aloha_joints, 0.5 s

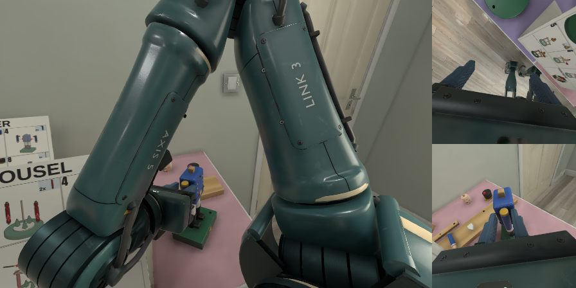R joints 153 8 -131 140 -73 98 162, 313 -244 168, 36 -83 -42, -92 -40 1, 28. L joints -23 139 39 87 -46 97 -154, 429 307 278, 0 0 -100, 0 -100 0, 110. Torso joints 244. Base. Head -52 25. Camera 86 -72 404, 56 -71 -42, -78 -62 0
[-0.394, 2.421, 0.683, 1.513, -0.805, 1.697, -2.687, 1.00, 2.676, 0.147, -2.284, 2.436, -1.269, 1.702, 2.821, 0.26, 0.244, 0.000, 0.000, 0.000, -0.902, 0.434]

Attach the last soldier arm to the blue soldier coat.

[-0.394, 2.421, 0.683, 1.513, -0.805, 1.697, -2.687, 1.00, 2.688, 0.124, -2.234, 2.416, -1.215, 1.720, 2.817, 0.26, 0.245, 0.000, 0.000, 0.000, -0.901, 0.434]
